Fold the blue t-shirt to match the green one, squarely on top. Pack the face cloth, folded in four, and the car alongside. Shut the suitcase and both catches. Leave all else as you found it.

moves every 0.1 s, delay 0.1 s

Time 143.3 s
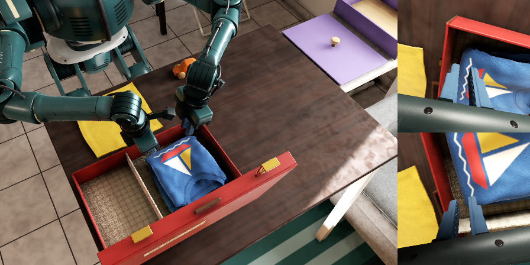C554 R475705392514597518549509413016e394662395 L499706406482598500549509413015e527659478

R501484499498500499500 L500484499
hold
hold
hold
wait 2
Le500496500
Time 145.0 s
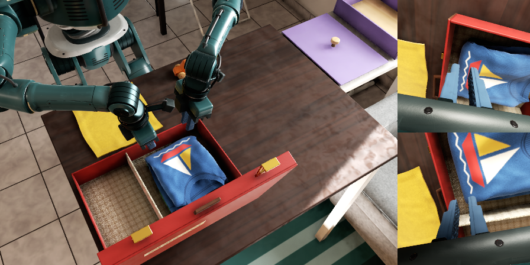C554 R476700392515598516549507413016e393651394 L499701405483599498549507413015e528649479

Re499489500 Le499489500
Re500489501 Le499489500
Re500489501 Le499489500
R500500500e500490501 L500500500e499490499
Re500491501 Le499491499
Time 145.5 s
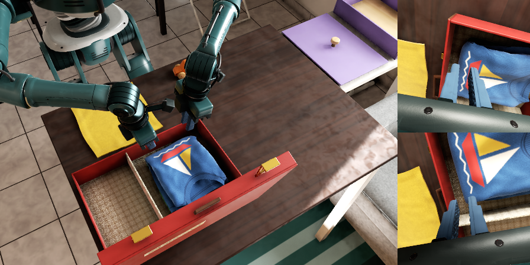C554 R476700392515598516549507413016e393645395 L499701406483599498549507413015e528642479

Re500492501 Le499493499
R500499500e500493501 L500499499e499494499
Re500495500 Le499495500
Re500496500 L500499500e500496500
hold
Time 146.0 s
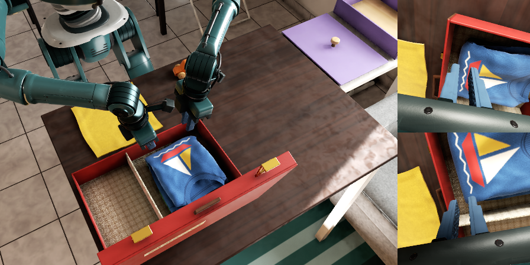C554 R476700392515598516549507413016e393641395 L499701405483599498549507413015e527639478

hold
hold
R492499504499499501503 L494500505500500499503
R484499508498499502500 L488500510501500498504
R479500511497499503500 L484500514501499497500
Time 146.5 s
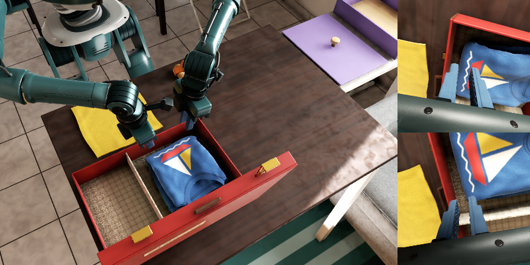C554 R474700393514598515550506413019e392640395 L497701407484599498549506413020e528638479

R478500512497499503503 L484499515500499496500
R477501513496499503500 L483500516500499496500
R476500513496500504500 L481500517501500496505
R475500514496500504500 L480501518501500495500
R474500515496499504505 L480501519501499495500
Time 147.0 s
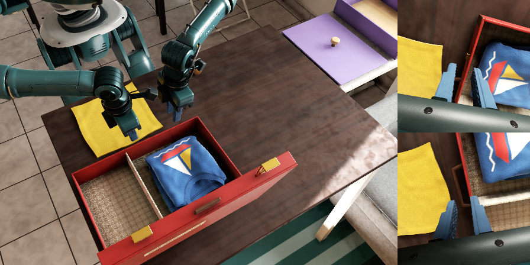C554 R462700399508599508550503414022e383639393 L488701415491600499550504414024e529637481

R473500516495498505500 L480500520501499495500e499492498
R473500517495499505500 L480500521501499495504
R473501518497499504500 L481501522501500496500
R474502518498499502500 L481503523501500498500
R474504518 L481504523
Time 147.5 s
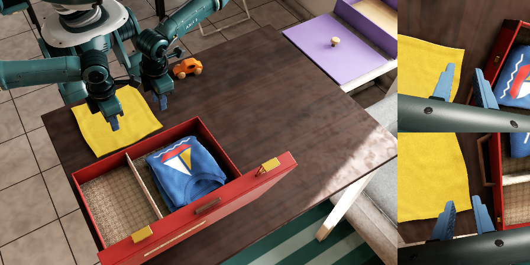C554 R448700408501600501552500415027e374637393 L478702426499600500552500414028e529635480

R474506519500500501500 L481506523
R474509519 L481508523
R475511519 L482511523500500500500
R475512519 L482512523
R475513519e484504504 L482513522
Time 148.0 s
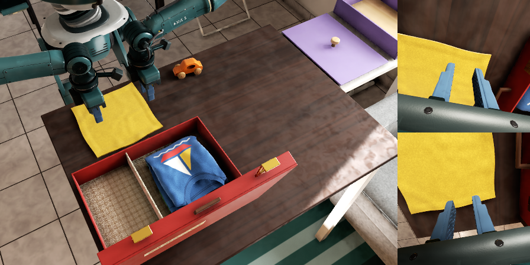C554 R434704418500600500552500415027e364639394 L468706439500600500552500415028e529637481

R477515519e486505504 L483514522
R479515518e487506504 L484514521
R480514518 L485514520
R482513517 L486513519
R485512517 L487512519
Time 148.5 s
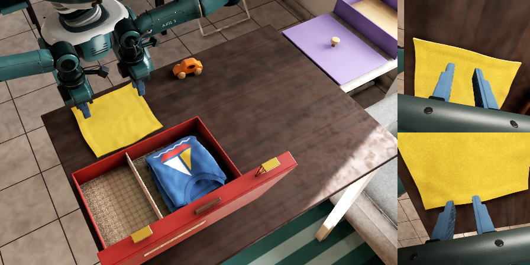C554 R423712428500600500552500415027e356642396 L460713450499600500552500414028e528642479

R486511517 L488511518500500499500
R488510516 L489510516
R489510515 L490509514
R491508513 L491509513
R491508512 L492509512
